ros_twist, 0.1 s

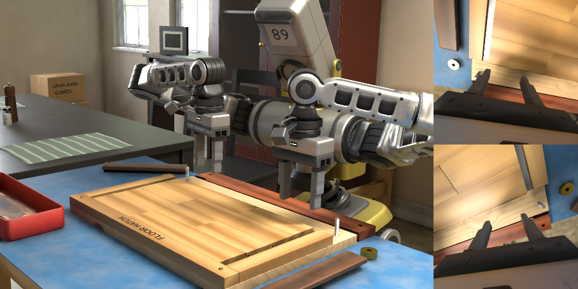R 357 -43 940, 0 0 -100, -24 -97 0, 64. L 396 245 940, 0 0 -100, -7 -100 0, 64. Base. Camera 1230 859 1287, -69 -69 -23, -71 71 1

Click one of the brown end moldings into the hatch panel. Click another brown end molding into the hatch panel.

right_twist: {linear: {x: -0.039, y: -0.234, z: -0.009}, angular: {x: 0.05, y: 0.02, z: -0.61}}
right_gripper: {position: 0.064}
left_twist: {linear: {x: 0.117, y: 0.154, z: -0.005}, angular: {x: 0.00, y: 0.00, z: 0.00}}
left_gripper: {position: 0.064}
cmd_vel: {linear: {x: 0.000, y: 0.000}, angular: {z: 0.00}}
